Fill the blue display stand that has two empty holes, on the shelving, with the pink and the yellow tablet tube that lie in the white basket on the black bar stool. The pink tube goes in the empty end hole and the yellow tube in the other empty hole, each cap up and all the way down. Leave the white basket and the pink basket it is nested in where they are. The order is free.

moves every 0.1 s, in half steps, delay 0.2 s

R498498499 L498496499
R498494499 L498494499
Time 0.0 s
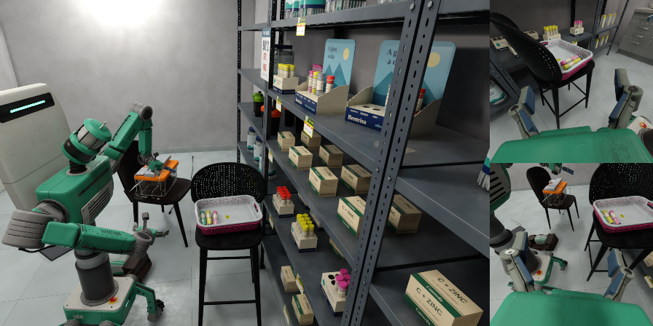C524 R405693512489535593597525502116e353627420 L383701666580524445450476417116e349606679

R498488499e502492501 L498488499e502492501
R496478499e504482501 L498478499e502482501
R496470499e504472501 L498470499e502472501
R498462499e504466501 L496462499e502466501
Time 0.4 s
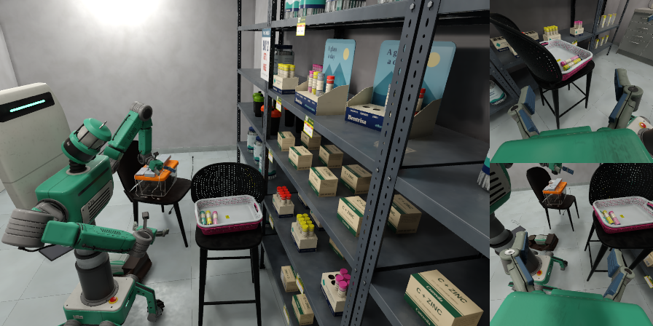C524 R405690512489535593597525502116e353625420 L383699666580524445450476417116e348604679

R498454499e502460501 L496454499e501458498
R498446499e499454502 L498446499e498452493
R496446499e499454504 L498444499e497450490
R496452499e501458503 L498452499e500456496
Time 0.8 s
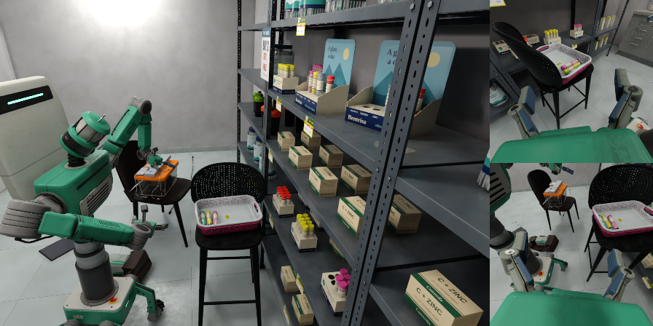C524 R405681512489535593597525502116e352616420 L383690666580524445450476417116e348594678

R498458499e504460501 L499458497e502460501
R500458500e504460501 L498458499e502460501
R498458499e504462501 L498458499e502462501
R496458499e504462501 L498456499e503460499
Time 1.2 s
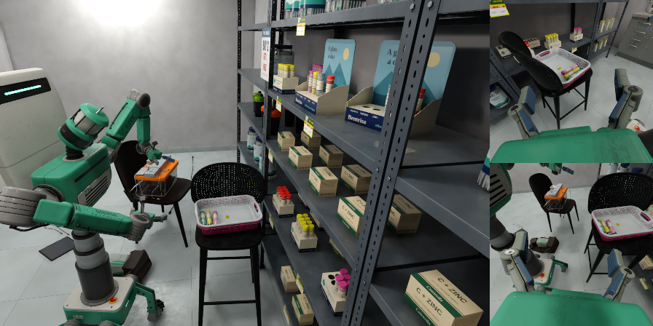C524 R405671512489535593597525502116e352607420 L383680666580524445450476417116e348585677

R496458499e504460501 L496458499e502460501
R499456497e504460501 L496456499e502460501
R498456499e504460501 L498456499e502460501
R498456499e504460501 L498454499e503458499
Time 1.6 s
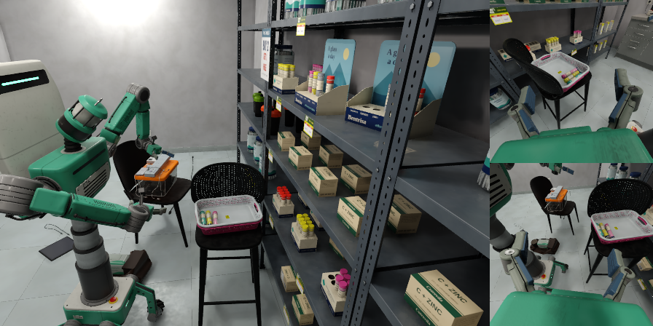C524 R405663512489535593597525502116e352598420 L383672666580524445450476417116e348576677

R498458499e504460501 L498456499e502460501
R498456499e504460501 L498456499e502460501
R498454499e503458503 L498454499e500458500
R496456499e504460501 L496456499e502460501
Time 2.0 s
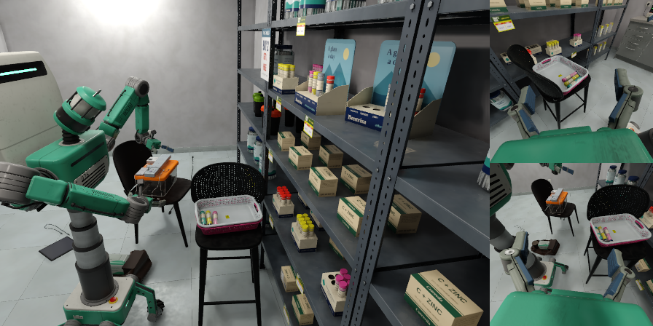C524 R405654512489535593597525502116e352589420 L383662666580524445450476417116e348567677

R496458499e504460501 L496458499e504462501
R498454499e504458501 L498454499e503458499
R498452499e503456503 L498452499e501456498
R496456499e504460501 L498456499e502460501
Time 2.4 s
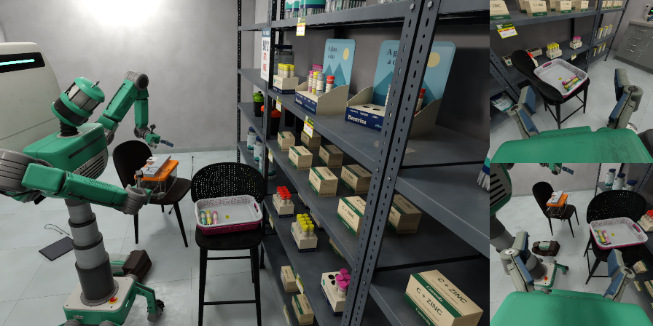C524 R405644512489535593597525502116e352580420 L383653666580524445450476417116e348558677

R496458499e504460501 L496456499e502460501
R498456499e504460501 L498456499e502460501
R498456499e504460501 L499454497e500458500
R496458499e504460501 L498458499e501462503
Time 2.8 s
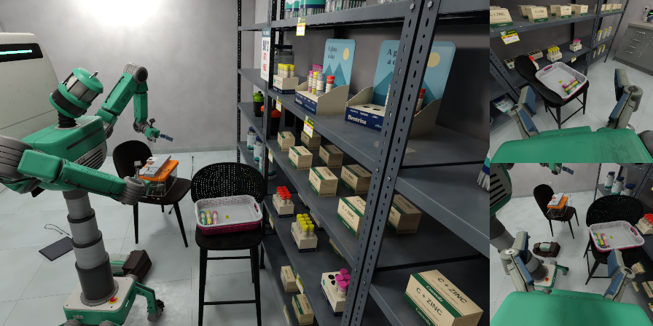C524 R405635512489535593597525502116e352570420 L383644666580524445450476417116e348549677

R496464499e508464501 L496464499e506468507
R498474499e508472501 L496474499e507476509
R499484497e506486502 L498484499e502486505
hold
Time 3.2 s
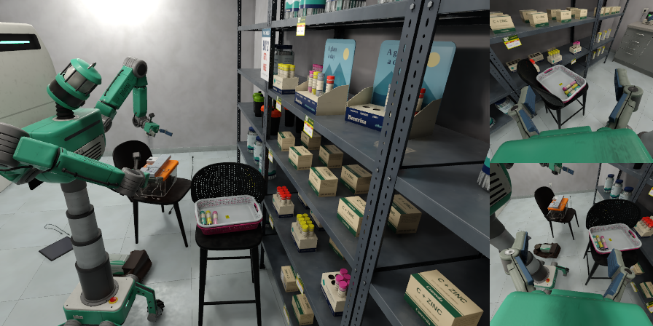C524 R405628512489535593597525502116e353563420 L383637666580524445450476417116e349541679

hold
hold
hold
hold
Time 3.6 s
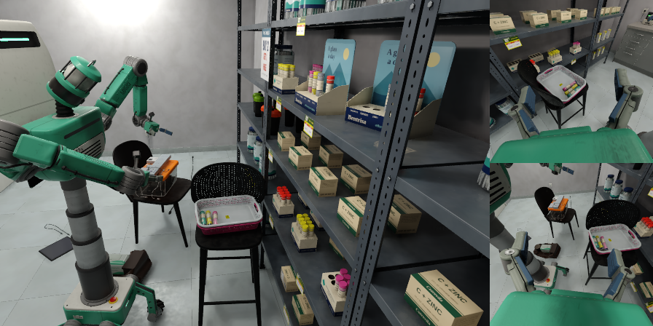C524 R405628512489535593597525502116e353562420 L383637666580524445450476417116e348541679

B501499500
B503493500
B508484499
B513473498
B517464498
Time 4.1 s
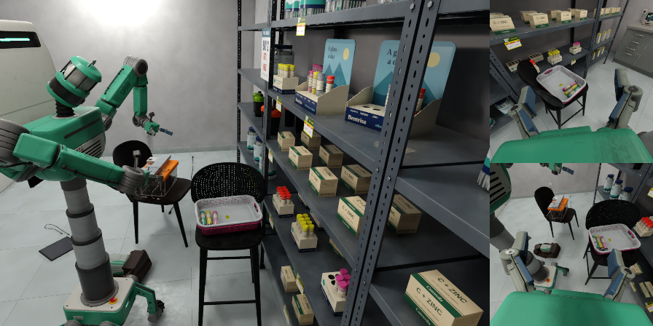C524 R406627511489536593597525502116e354562417 L384637665580523445450476417116e350541676

B521456498
B525449497
R498498493 B527444496
B528442496
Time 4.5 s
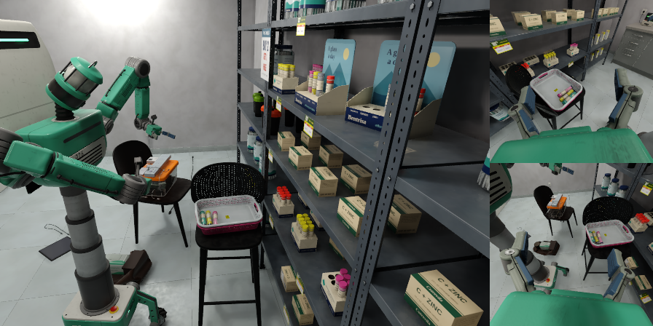C524 R414628490490535593597525501116e360563397 L394636644579524444449476417116e359540655

B529442497
B530442497
B528444496
B526447496
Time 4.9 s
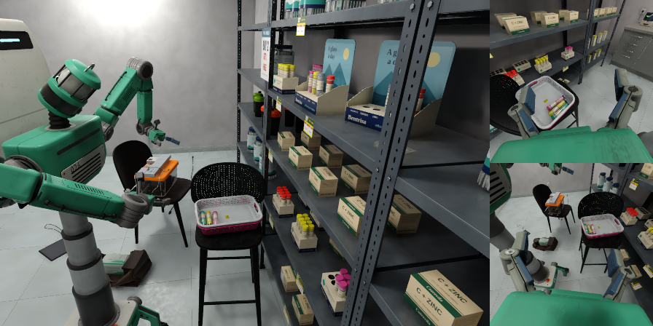C524 R425628462491535593597525500116e371562371 L407636616579524444448476418116e372541630

B523453497
B520460498
B515468498
B510478498
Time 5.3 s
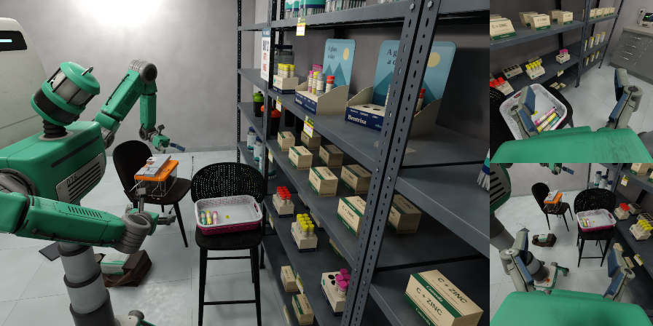C524 R434628439492535594597525499116e379562350 L417636594578524443448476418116e382541609

B506488499
B504496500
B508497500
B516494499
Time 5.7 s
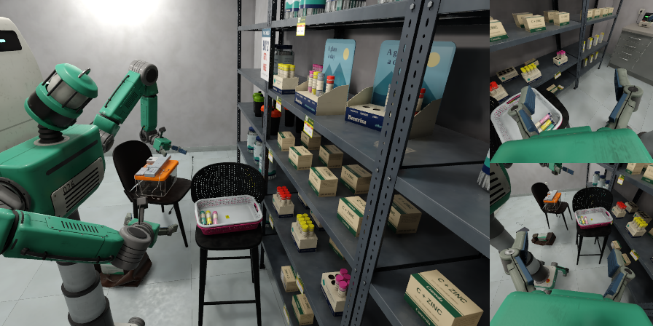C524 R437628432492535594597525499116e382562344 L420636587578524443447476418116e386542603

B525489499
B534485499
B542481498
B548479498
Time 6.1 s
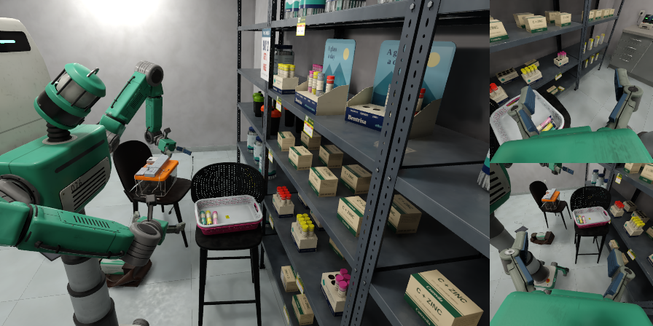C524 R446627431493536593597525498116e392562339 L430637585578524442447476419116e396541597

B554478498
B558477497
B561476497
B563475497
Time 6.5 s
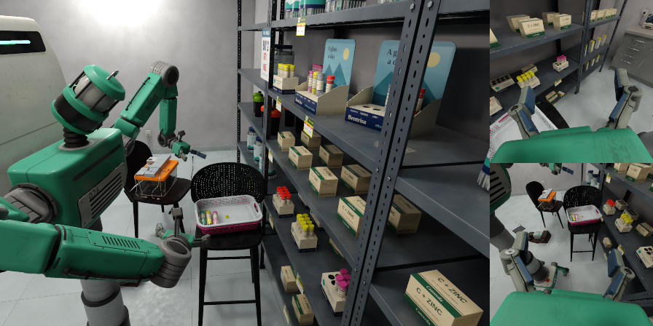C524 R468628416493535594597525498116e412562327 L453636571578524442446476419116e419540585

B564474497
B564474497
B562475497
B558476498
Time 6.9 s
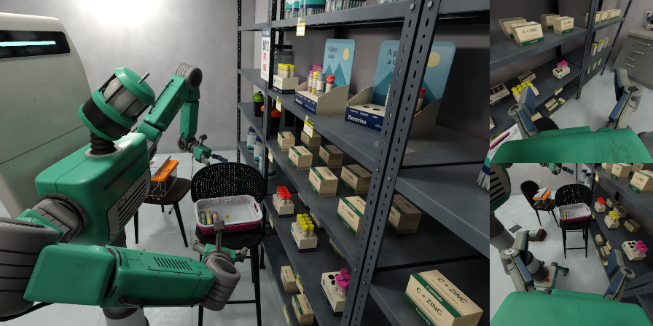C524 R495628403494535593597525497116e438562314 L481637558577524441446476419116e447541572

B553477498
B548480498
B542483498
B535486498
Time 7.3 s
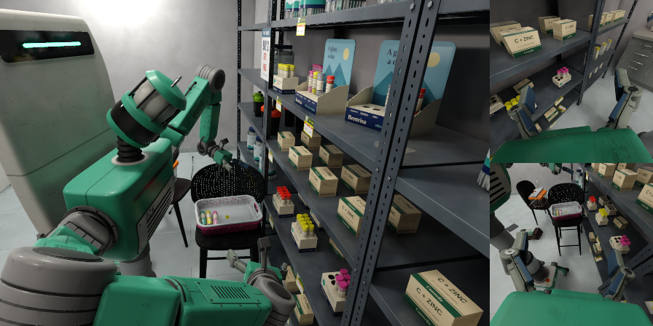C524 R517628390495535594597525496116e460562302 L505636545577524441445476420116e470541561

B526489499
B517493499
B508497499
hold
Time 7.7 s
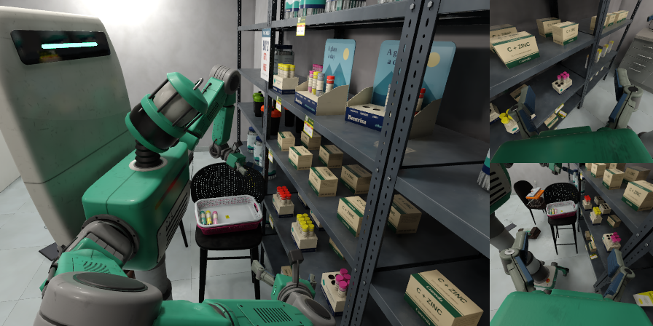C524 R529628384495535594597525496116e471562296 L517636539576524440445476420116e482541554

hold
hold
hold
hold
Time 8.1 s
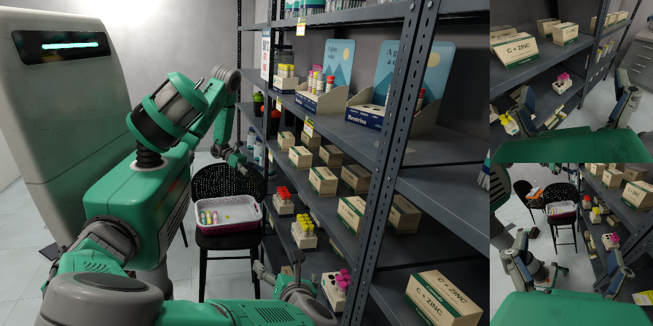C524 R528627384495535594597525496116e471562296 L516636539576524440445476420116e483541554

hold
hold
hold
hold
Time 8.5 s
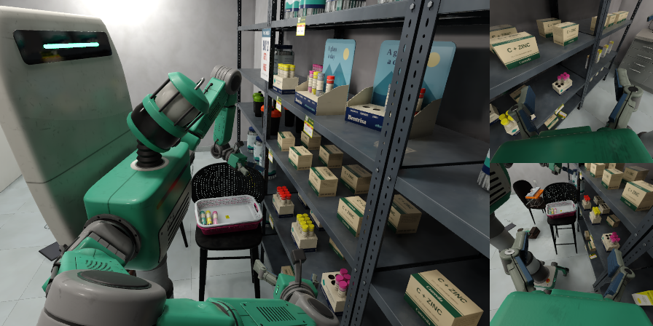C524 R529628384495535594597525496116e471562296 L517636539576524440445476420116e483541554

hold
L497498497
L496502494497502501500
L495508490497502503500
L497516484493504506500e505514515
L496524477491506507500e504522523
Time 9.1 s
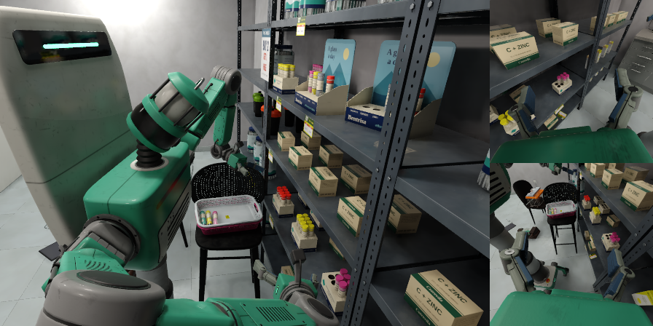C524 R529628384495535594597525496116e471562296 L517637539576524439444475421116e483542555

L494530472488508508500e506528530
L492534465486510510500e507534533
L492536459485512511500e505538536
L490538453482512513500e503546542
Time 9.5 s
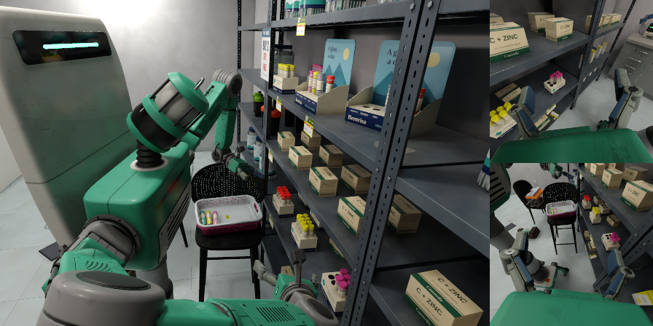C524 R529628384495535594597525496116e471562296 L516643533571523434442466426116e484548562

L489538449481512512500e502552546
L487536444481514512500e499558547
L489534440481514512500e494562549
L490530436479514509500e490570550
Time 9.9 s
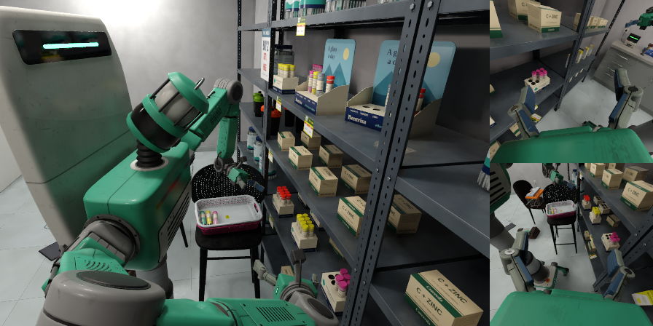C524 R529628384495535594597525496116e471562296 L515652523563519425440451437116e484559572

L492524437478514507500e483576551
L493518440481512506500e478578547
L496514443481510504500e472580547
L503508448482508502500e461588545
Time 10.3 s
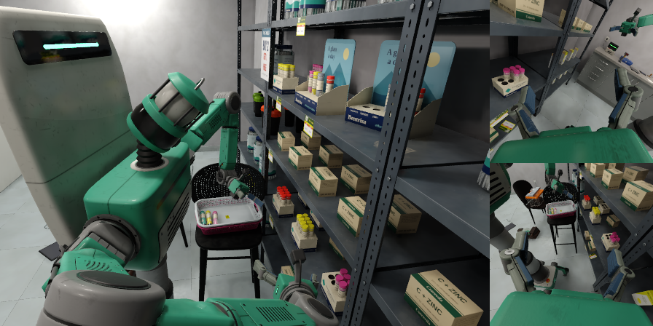C524 R529628384495535594597525496116e471562296 L514659509554509416437438453116e480576583

L508502456485504499500e455586541
L515498465488500498500e448584536
L526498476493496497500e436586533
L538502489500492500500e432584528
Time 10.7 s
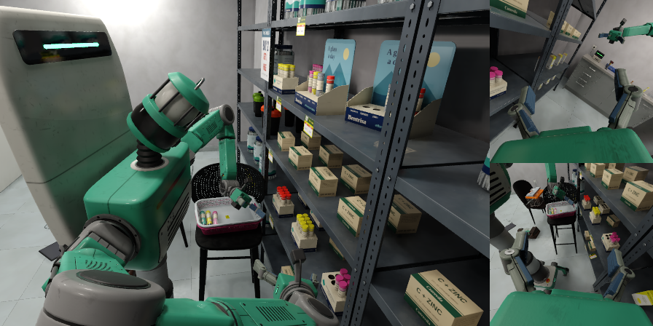C524 R529628384495535594597525496116e471562296 L515661499551498414435433464116e470595592

L550506504507488505500e426570519
L559512520513482511500e429562514
L562518540516478519500e426556510
L554528565520472527500e419546506
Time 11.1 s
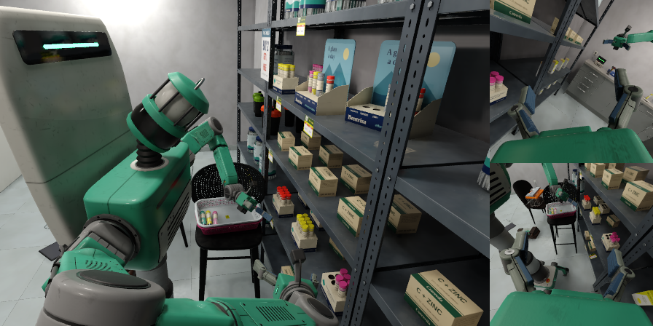C524 R529628384495535594597525496116e471562296 L525662498556499417439432459116e454611597

L540546592521466536500e412540501
L521558613520460544500
L505562633518456548500
L485560648518452548500e411512488
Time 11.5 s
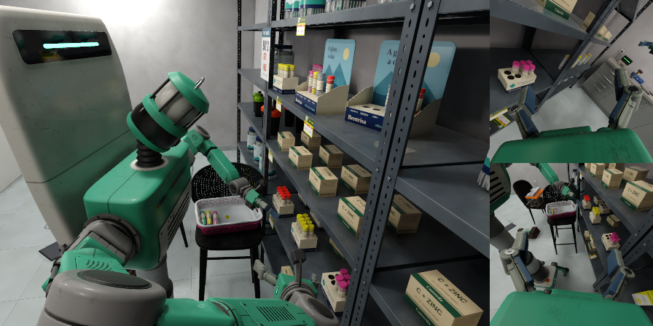C524 R529628384495535594597525496116e471562296 L536671514570524433466428439116e436620597

L468554659518450548500e405506485
L451544670519446546500e407502480
L434534669517444545500e414494478
L415524667518442543500e421484477
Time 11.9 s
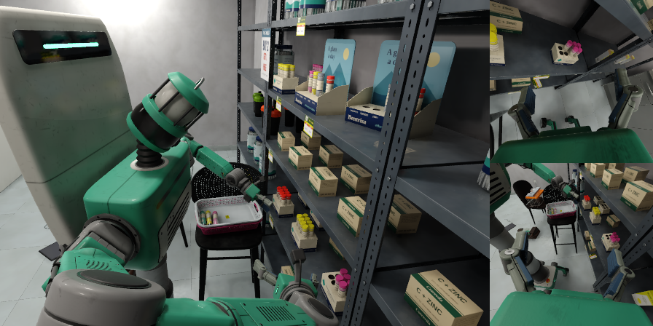C524 R529628384495535594597525496116e471562296 L532684546574557464516434427116e416620594

L399514659517442541500e428476475
L388504648517444539500e435470475
L381496633516446536500e443464476
L378486618515448534500e449460476
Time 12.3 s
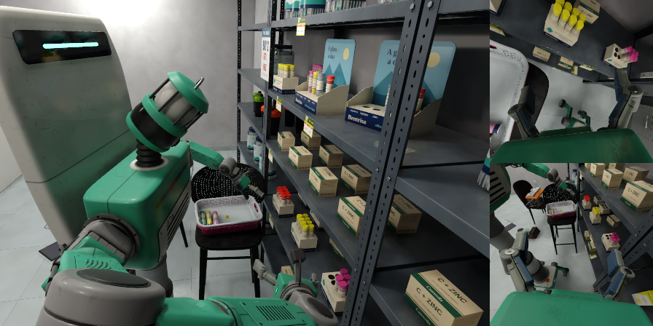C524 R529628385495535594597525496116e471562296 L512689582559581501563455437116e399615588

L382476603516450532500e461464479
L390470587515456527500e465466480
Re503498503 L402468572515462523500e473466481
L417468556513466518500e478466485
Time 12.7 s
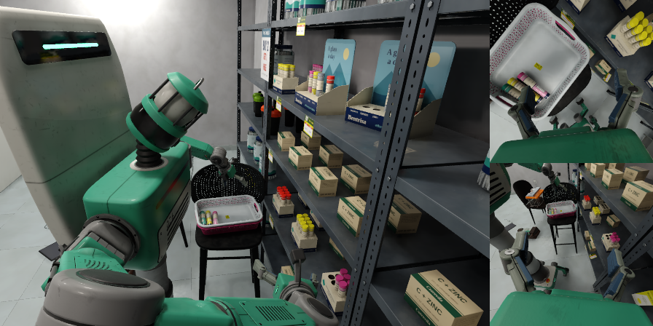C524 R529627384495535594597525496116e471562296 L487686607532590529591479463116e389606582

L431468542511472515500
L446472531508480512500
L462480520507486509500
L477488510504492506500
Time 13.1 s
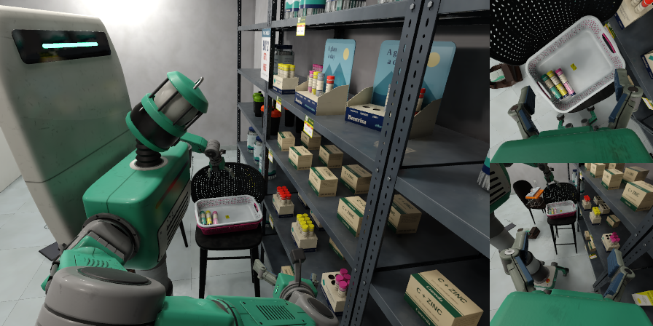C524 R529627384495535594597525496116e472562296 L469679619513590542599493484116e384601579

hold
hold
hold
hold
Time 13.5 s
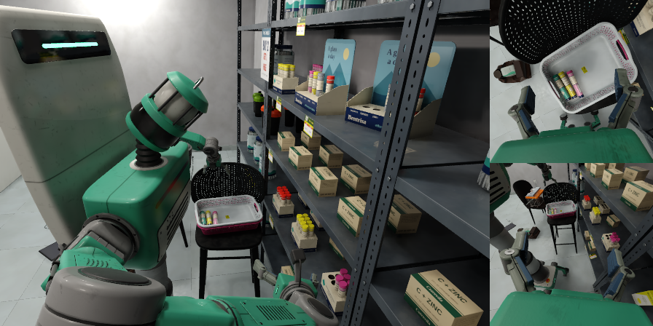C524 R529628384495535594597525496116e472562296 L465677621508589544599497489116e384600578

hold
L498494495
hold
L497494497
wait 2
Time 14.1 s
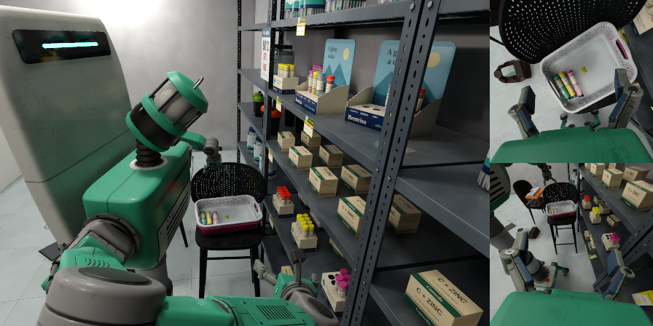C524 R529628384495535594597525496116e472562296 L465677621508589544599497489116e384600578

L496504499498498499482
L497514497494496500465
L499526497487496499500
L498536499483494500460
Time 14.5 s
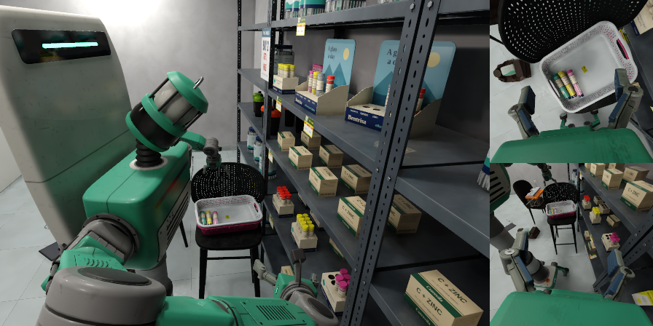C524 R529628384495535594597525496116e472562296 L465679621507590542599497490116e384600579

L497548497478492500460
L498558495474490501468
L497566497470488501500
L497568497470488501500e538520525
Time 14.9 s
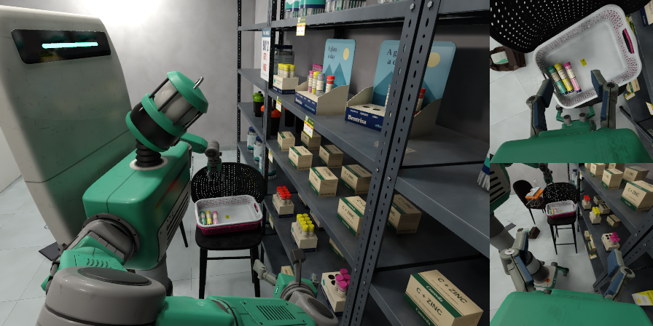C524 R529628384495535594597525496116e472562296 L465690620505596528600496497050e388604582

L500570496470488499500
L498570495472488500500
L497570497474490501500
L497572497478492500500
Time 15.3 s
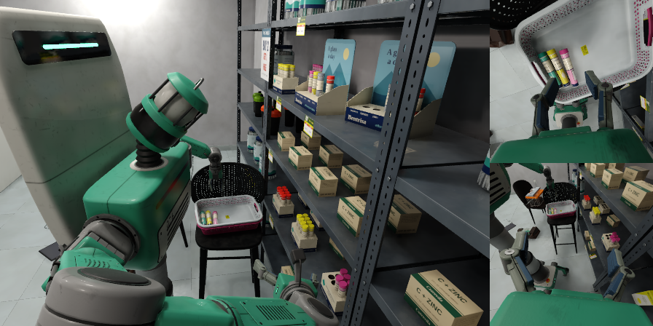C524 R529628385495535594597525496116e471562296 L465706620503600506600497507047e397610587

L499570497483494500500
L499566497485494501500
L499558497487494499500
L499546497490496498500
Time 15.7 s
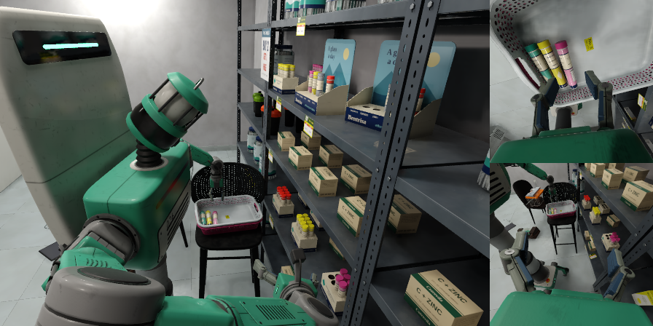C524 R529628385495535594597525496116e471562296 L465722620502600491599499513047e405618590

L496530499494498500500
L496518499496498500500
hold
hold
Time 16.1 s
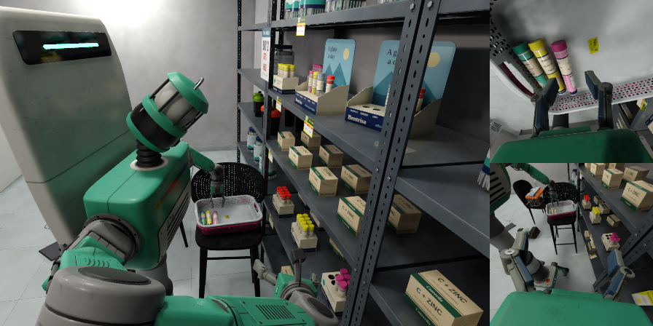C524 R529628385495535594597525496116e471562296 L465731620503599485599500515047e410623591

hold
hold
L497508497
L494522498
L494536498500502500500
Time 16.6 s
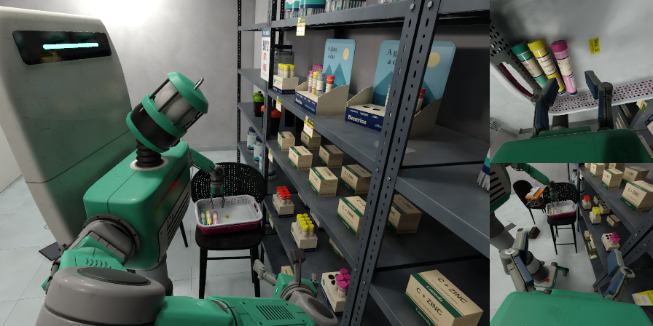C524 R529628384495535594597525496116e471562296 L465731620503599485599500516047e410623591

L493546497
L494542498
L496532499
L499520497
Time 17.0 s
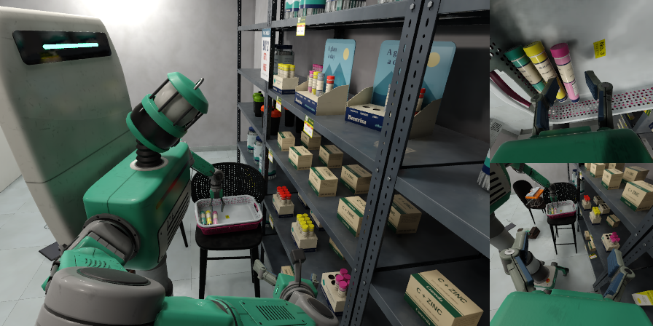C524 R529628384495535594597525496116e471562296 L464741619502599484599500515047e414629591

L501514498
L504512500
L506512500
L504516500
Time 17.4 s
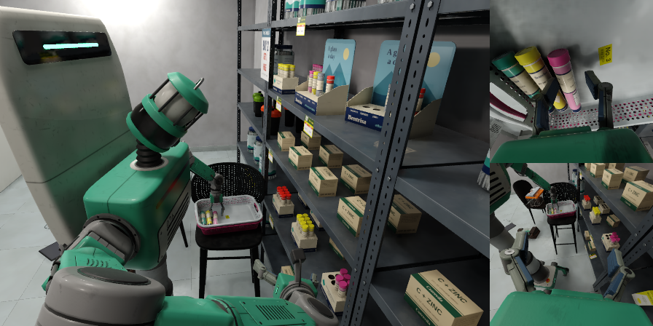C524 R529628384495535594597525496116e471562296 L464746619502599484599500515047e416633590

L503516499
L501510498
L501506498
hold
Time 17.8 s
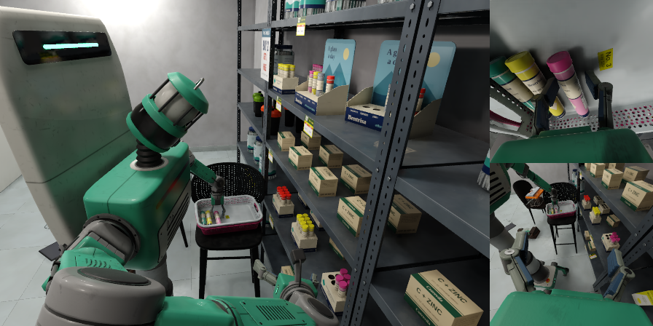C524 R529628385495535594597525496116e471562296 L466750620502599484599500515047e418636590

hold
hold
L498496499503500499460
L498496499503500499460
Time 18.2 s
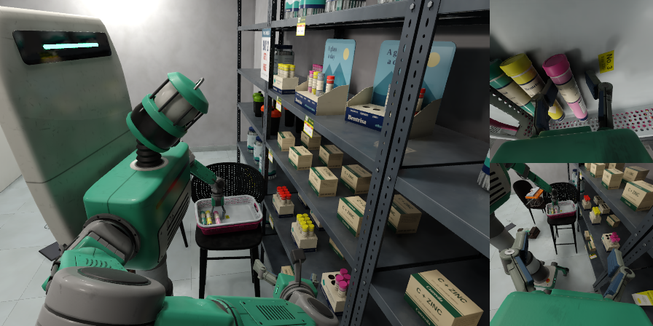C524 R529628385495535594597525496116e471562296 L466751620502599484599500515047e418637590

L498496499500500500460
hold
L499496497
L499496497500500500462
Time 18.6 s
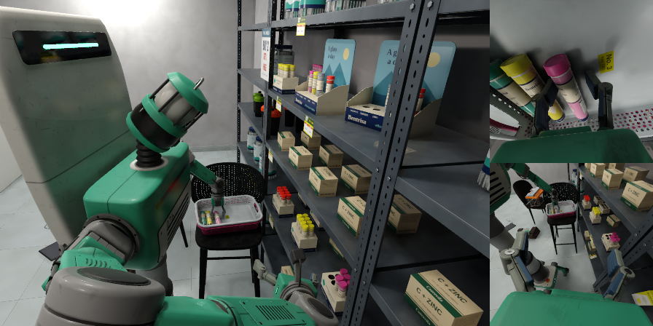C524 R529628384495535594597525496116e471562296 L466751620502599485599500515045e418637590

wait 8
L498494499
hold
hold
hold
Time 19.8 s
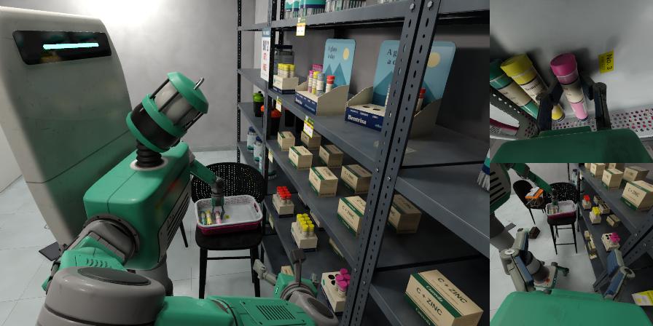C524 R529628385495535594597525496116e471562296 L466750620502599485599500515026e418637590

L498486499
L498476499
L497460497
L499446497
L501428498503502499500
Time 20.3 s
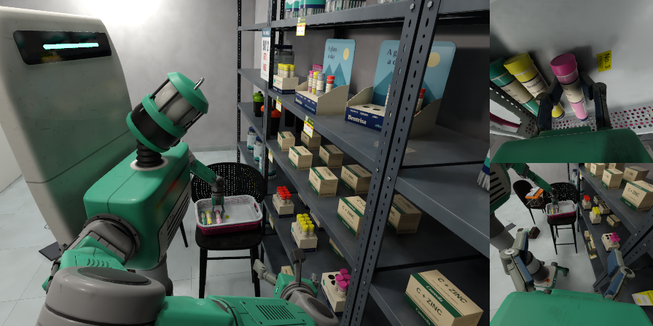C524 R529628385495535594597525496116e471562296 L466748620502599485599500515026e416633591

L507416498505506498500
L515408499510508497500
L522404500516510497500
L529400502520514497500
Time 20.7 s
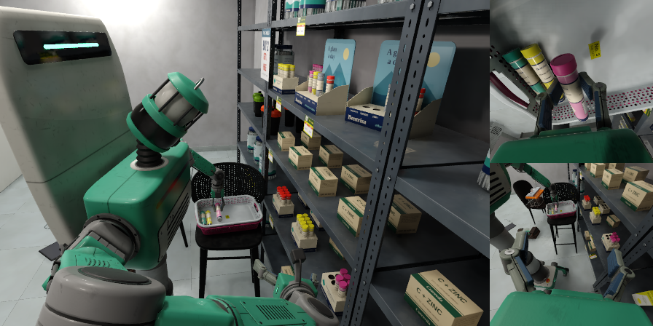C524 R529628385495535594597525496116e471562296 L467732620503599488599498512026e411620592

L537398503525518497500
L541398505527518495500
L542398503528520494500
L541398505530520494500
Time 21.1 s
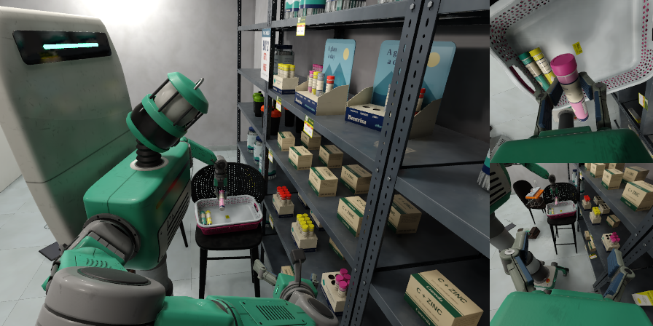C524 R529628384495535594597525496116e471562296 L474711621505600505600495500026e405610591

L543398506530520494500
L545396506530520494500
L544396504530520494500
L543396506530520494500
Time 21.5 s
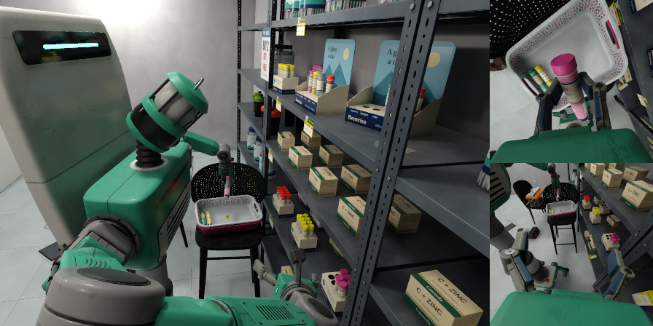C524 R529628384495535594597525496116e471562296 L484689622511596525598493483026e401605589

L543396506531520492500
L544398504531520492500
L542398501530520494500
L542396497528520494500e507488503
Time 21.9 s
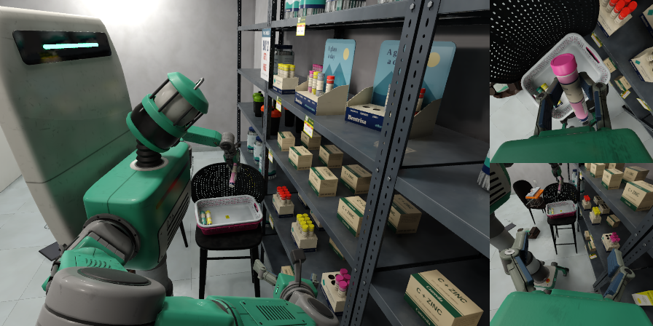C524 R529628384495535594597525496116e471562296 L494668624521588544594494467026e400603589

L541398492524518492500e511490504
L540400485520518493500e513492505
L541400477518518492500
L538402467514518490500
